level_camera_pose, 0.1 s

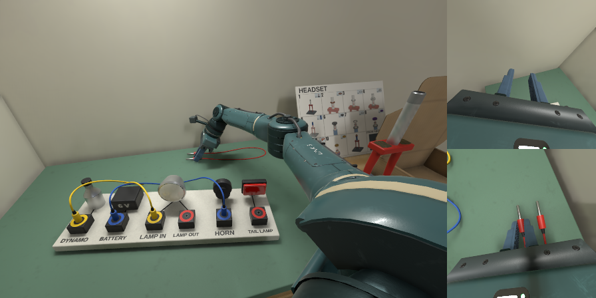R -107 438 642, -51 86 -3, -7 -1 100, 12. L -411 156 149, -87 43 23, 26 0 97, 31. Base. Head -43 32. Camera 453, 0 53 85, 100 0 0
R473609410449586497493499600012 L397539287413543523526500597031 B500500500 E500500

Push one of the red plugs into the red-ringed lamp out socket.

R473608411449586497493499600000
